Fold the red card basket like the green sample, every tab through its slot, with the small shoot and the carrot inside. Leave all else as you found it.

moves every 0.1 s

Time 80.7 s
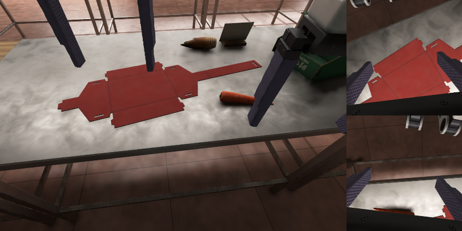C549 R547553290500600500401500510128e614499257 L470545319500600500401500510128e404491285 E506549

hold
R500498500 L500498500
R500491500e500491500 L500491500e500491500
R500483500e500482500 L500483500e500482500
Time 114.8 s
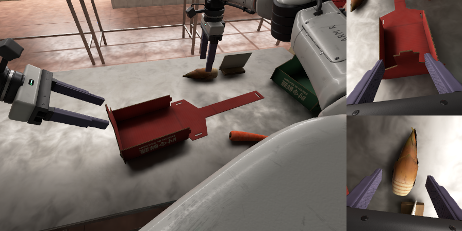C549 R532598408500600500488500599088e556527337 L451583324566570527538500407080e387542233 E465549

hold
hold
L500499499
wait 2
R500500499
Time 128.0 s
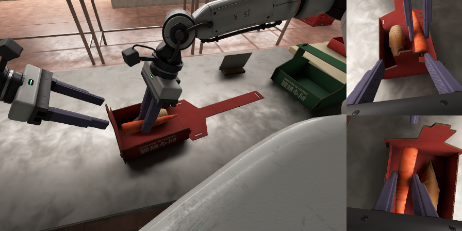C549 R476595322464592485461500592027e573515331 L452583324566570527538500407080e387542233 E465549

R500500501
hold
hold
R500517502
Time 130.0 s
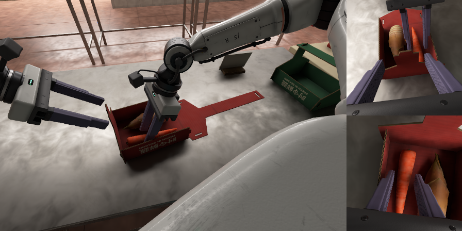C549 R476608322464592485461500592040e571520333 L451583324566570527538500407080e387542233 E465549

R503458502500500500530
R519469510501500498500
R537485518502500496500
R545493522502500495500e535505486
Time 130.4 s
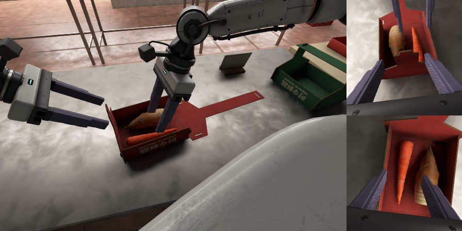C549 R487595328467593487462499592070e580518329 L451583324566570527538500407080e387542233 E465549

R546495523501500495500e532506485
R546496524501500495500e530509485
R546497524502500495500
R546499524502500495500
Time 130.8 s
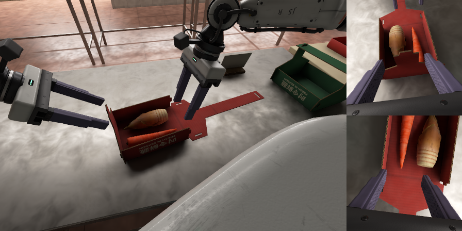C549 R504593337472595489462500592070e594522322 L451583324566570527538500407080e387543233 E465549

R547500524502500494500
R547502524502500494500
R546503524502500495500
R546505524502500495500
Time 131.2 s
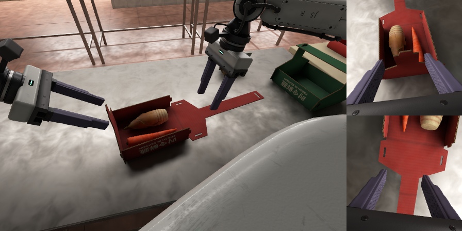C549 R527594348479597491462500592070e604529315 L451583324566570527538500407080e387543233 E465549

R546506524503500494500
R546507524502500494500
R546508524502500495500
R546509523502500495500
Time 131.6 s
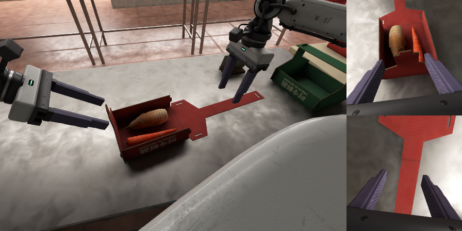C549 R548597359487599494461500592070e609534310 L451583324566570527538500407080e387543233 E465549

R545508524502500495500
R545508524502500494500
R545509523503500494500
R546509523503500495500
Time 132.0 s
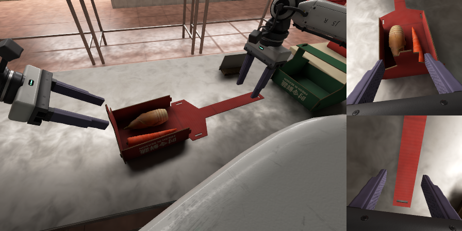C549 R565600368493600497461500592070e611536307 L451583324566570527538500407080e387543233 E465549

R545509523502500495500
R541511522502500495500
R535513519502500496500
R521509511
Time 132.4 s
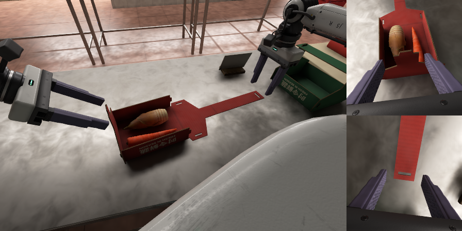C549 R584606378499600499461501592070e611536308 L451583324566570527538500407080e387543233 E465549

R507503503
hold
R499500500
hold
hold
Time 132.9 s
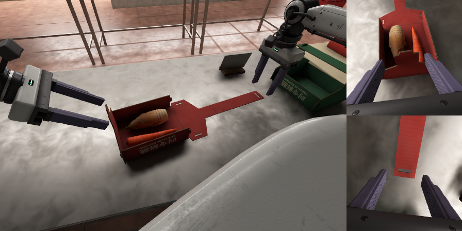C549 R585606378500600500461500592070e611536308 L451583324566570527538500407080e387543233 E465549

hold
R499500499
hold
hold
hold
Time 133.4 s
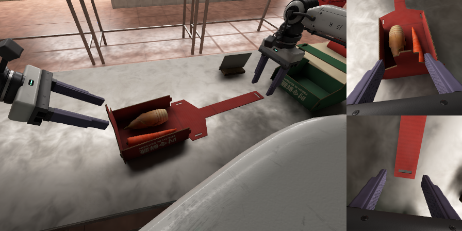C549 R585606378500600500461500592070e611536307 L451583324566570527538500407080e387543233 E465549

R500516500 L504506501500500500490
R500529500 L509512501
R501526500 L512515502500499500500
R501515500 L511513501
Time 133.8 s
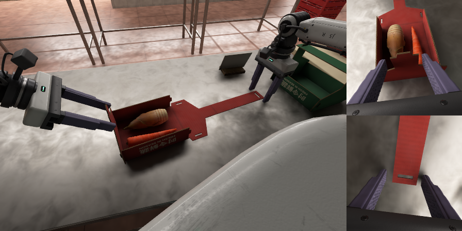C549 R585616378500600499461501592070e610536308 L455588324566570527538500408070e388544234 E465549

R500507500 L506507501
hold
L500501501
R500503500500500500473 L500501500500500500472
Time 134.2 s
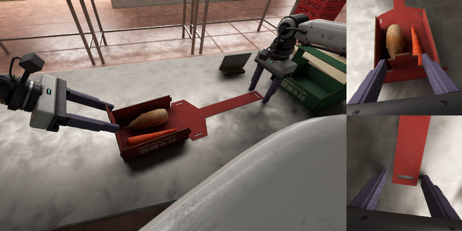C549 R585616378500600500461500592070e610537308 L456589325566570528538500408070e388545235 E465549

hold
R499502500
hold
hold
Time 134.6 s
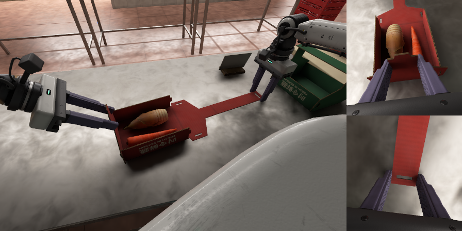C549 R585616378500600500461500592049e610537308 L456589324566570528538500408049e388546235 E465549

hold
L500500501500500500492
R500502500500500500492
hold
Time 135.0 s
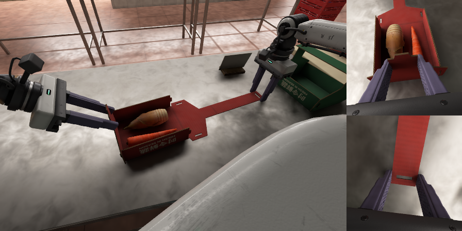C549 R585616378500600500461500592049e610537308 L456589325566570528538500408049e388546235 E465549

L500503501
L500506501
L500507501
hold
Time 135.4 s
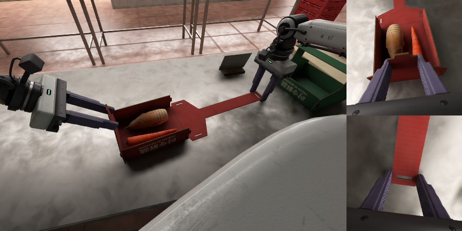C549 R585616378500600500461500592049e610537309 L456590325566570528538500408049e388546235 E465549

hold
R500494500503500493500
R499484500506500486500
R497474500506500484500
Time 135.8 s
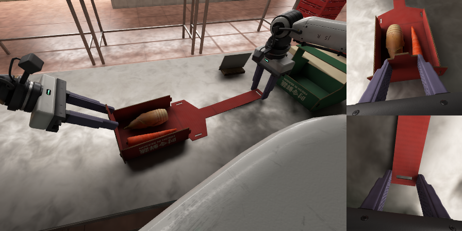C549 R585611378514599506462500592050e611537308 L456589325566570528538500408049e388546235 E465549

R496467499506500485500
R493463498506500485500
R490460497506500486500
R485457495505500487500
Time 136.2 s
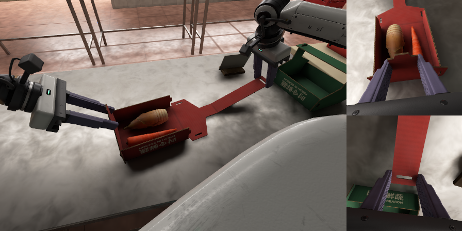C549 R582594376537591516462500592049e608535311 L456589325566569528538500408049e388546235 E465549

R481455493504500489500
R477456492502500494500e486484512
R475457491501499498500e487483511 L500507500
R473459490e487478509
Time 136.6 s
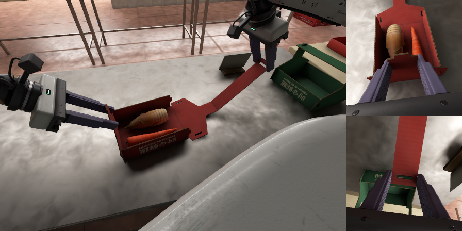C549 R572575373546587519461500592050e603528316 L456589325566569528538500408049e388546235 E465549

R471463489499500502500e485468507
R470463488498500504500e484463504
R468464487498500505500e484464501
R465467486497500507500e483468501 Le500499500
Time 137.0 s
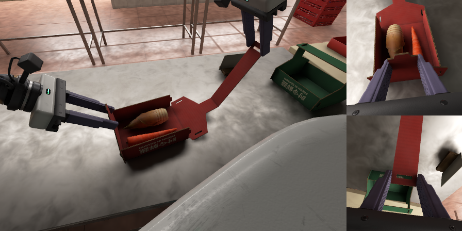C549 R558558367542589517462500592050e595513319 L456589325567569528538500408049e388546235 E465549

R463469486497500508500e483471500
R460472485497499509500e482475501
R458474484496499509500e480479502
R457476483496500509500e479481502
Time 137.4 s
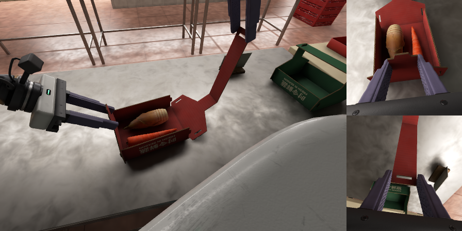C549 R543547361532594513462500592050e587501319 L456589325567569528538500408049e388545235 E465549

R456479482496500510500e480483501
R454482482496500511500e481485501
R453485482496499511500e480487501
R452488481496499511500e480489502
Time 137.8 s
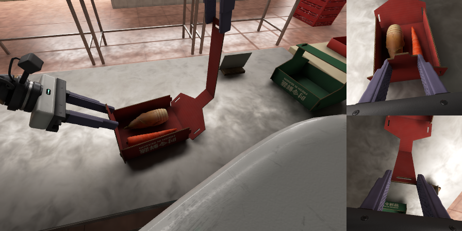C549 R521538351517598507462500592050e577494320 L456589325567569528538500408049e388545235 E465549

R452491481495500511500e481491502
R451494481495500512500e482493502
R450497480495500512500e483496502
R450500480495500512500e483498503
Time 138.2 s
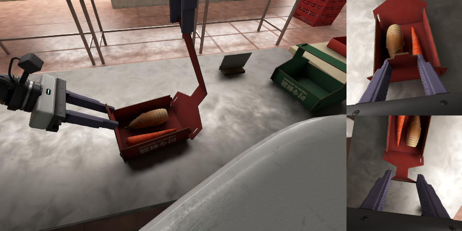C549 R499535342501600500462500592050e568490320 L456589325567569528538500408049e388545235 E465549

R450504480495500512500e484499504
R451508480495500511500
R452512481495500511500
R453516481496499511500
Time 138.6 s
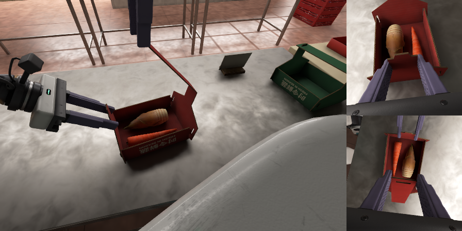C549 R480539334487599495462500593050e560490322 L456589325567569528538500408049e388545235 E465549

R456519482496499510500
R464518485496500508500e489505505
R474516489497500507500e494504503
R481514492498500505500
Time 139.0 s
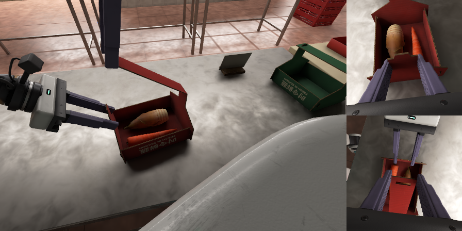C549 R463547327475596490462500592050e554492324 L456589325567569528538500408049e388545235 E465549

R485514494498500504500
R486514494498500504500
R488513495498499504500
R492508496
